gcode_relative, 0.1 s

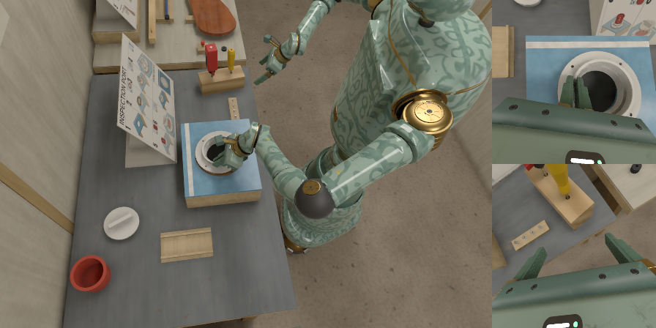R 410 -284 111, 57 -8 -82, -15 -99 0, 110. L 541 184 142, 58 0 -82, -5 -100 -3, 6. Base. Camera 480 723 1091, -3 -50 -87, -100 -6 7

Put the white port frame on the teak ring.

T2 G91 G1 X0.7 Y-0.4 Z0.5 A0.0 B0.0 C0.0 S0.0
